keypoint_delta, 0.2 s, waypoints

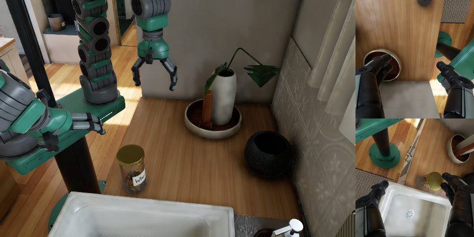R -252 456 500, 19 83 52, 91 -36 23, 112, tips 0 -65 146, 12 64 147, -12 64 147. L -69 431 732, 0 100 1, -99 0 14, 94, tips 0 56 147, 12 -56 147, -12 -56 147. Camera 1600, 0 62 79, 100 -1 0

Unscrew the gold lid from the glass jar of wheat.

R485541477528472563533465492t500501500i500500500m500500500 L477521429503501534499500459t500505499i500495500m500495500
